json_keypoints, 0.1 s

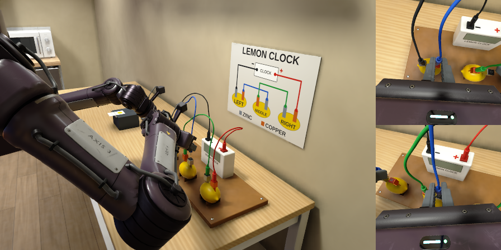R 578 -91 151, 75 13 -65, 18 -98 0, 11. L 600 51 153, 65 -10 -75, -16 -99 0, 11. Base. Camera 41 -680 574, 61 69 -40, 75 -66 0
{"right": {"points": [487.5, -106.8, 228.5, 574.9, -75.1, 151.1, 580.5, -106.1, 151.1]}, "left": {"points": [522.2, 63.0, 242.9, 597.6, 35.2, 152.5, 602.6, 66.2, 152.5]}, "base": [0.0, 0.0, 0.000]}

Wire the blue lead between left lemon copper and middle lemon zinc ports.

{"right": {"points": [487.1, -107.2, 224.7, 575.6, -81.1, 147.3, 579.1, -100.9, 147.3]}, "left": {"points": [523.8, 63.3, 239.2, 598.9, 41.0, 147.8, 602.1, 61.0, 147.8]}}
